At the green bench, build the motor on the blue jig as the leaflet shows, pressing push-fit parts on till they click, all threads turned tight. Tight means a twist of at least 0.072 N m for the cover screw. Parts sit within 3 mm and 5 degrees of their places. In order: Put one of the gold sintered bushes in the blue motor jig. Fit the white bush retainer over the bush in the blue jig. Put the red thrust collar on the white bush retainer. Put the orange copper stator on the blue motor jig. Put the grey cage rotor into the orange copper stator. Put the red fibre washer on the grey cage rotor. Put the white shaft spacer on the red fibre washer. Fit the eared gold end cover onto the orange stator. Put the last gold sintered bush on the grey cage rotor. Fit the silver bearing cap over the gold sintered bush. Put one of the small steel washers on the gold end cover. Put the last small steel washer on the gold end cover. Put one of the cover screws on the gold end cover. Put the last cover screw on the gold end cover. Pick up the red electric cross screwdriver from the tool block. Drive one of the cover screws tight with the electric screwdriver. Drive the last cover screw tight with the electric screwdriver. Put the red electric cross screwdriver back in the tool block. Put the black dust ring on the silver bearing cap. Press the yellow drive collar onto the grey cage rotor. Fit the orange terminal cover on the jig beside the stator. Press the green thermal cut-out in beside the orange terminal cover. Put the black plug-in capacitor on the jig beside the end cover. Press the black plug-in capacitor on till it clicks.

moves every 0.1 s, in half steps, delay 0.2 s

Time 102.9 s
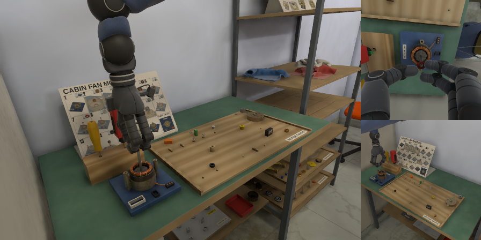C522 R464573383500600500558500419007t500483659i515516661m485509658e556442419

R497508497
R499508497
R501506498
R501504496
R499502496
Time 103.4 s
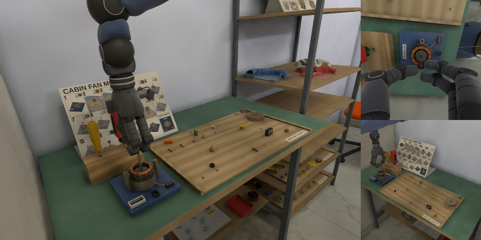C522 R463575383500600500558500419007t500483659i515516661m485509658e555444418

R499502497
R499502497
R499502497
hold
R501500496
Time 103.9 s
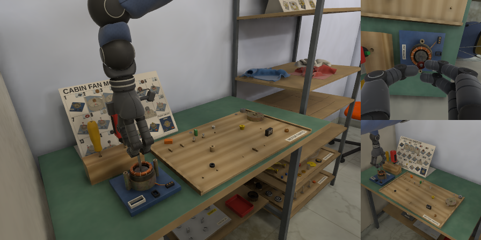C522 R463576383500600500558500419007t500483659i515516661m485509658e555445418

hold
hold
hold
R499506497
R499514497
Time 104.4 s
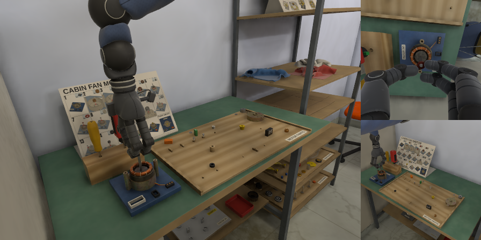C522 R463576383500600500558500419007t500483659i515516661m485509658e555445418

R499522497
R499526497
R501532498
R501536496500500500500
R499532496
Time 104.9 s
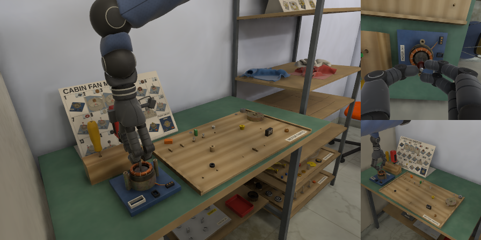C522 R463583384500600500558500419007t500483659i515516661m485509658e554449418

R499524497
R499518497
R501512496
R499506496
R499500497
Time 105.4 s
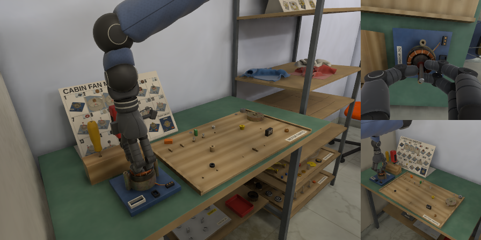C522 R463589384500600500558500419007t500483659i515516661m485509658e553454418

hold
hold
Rt500502498i500497499
Rt500501499i500499499
Rt500499500i500501500m500501500
